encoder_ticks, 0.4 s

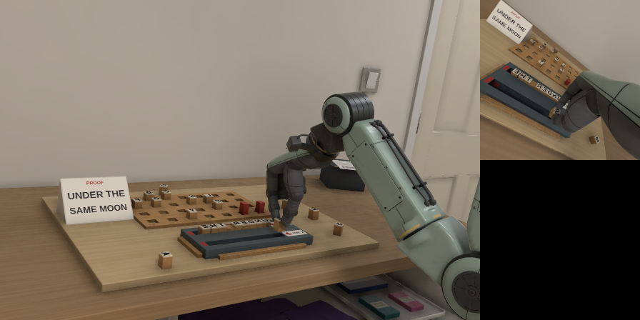R joints -6 -5 137 -9 -96 11, 482 28 77, 0 -1 -100, 99 -15 0, 5, tips 20 38 148, 21 71 150, 8 54 76, -14 51 67. Torso joints 661. Camera -211 729 398, 75 -62 -22, -61 -78 12
1980,1986,3611,1944,960,2172,5,20,38,148,21,71,150,8,54,76,-14,51,67,661

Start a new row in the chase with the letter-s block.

1975,1956,3597,1932,1021,2187,0,20,47,146,22,62,148,8,53,76,-14,51,68,661
